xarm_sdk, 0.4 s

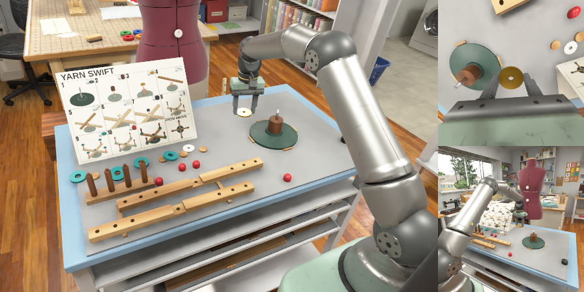R 679 -3 140, 0 0 -100, 25 97 0, 55. Base. Camera -119 496 714, 70 -36 -62, -42 -91 5
arm.set_servo_cartesian([679.2, -3.4, 139.9, -179.8, 0.0, 165.2])
arm.set_gripper_position(424)
base.move(0.0, 0.0, 0.0)

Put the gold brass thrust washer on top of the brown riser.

arm.set_servo_cartesian([666.9, -87.0, 154.9, -179.7, -0.2, 165.3])
arm.set_gripper_position(347)
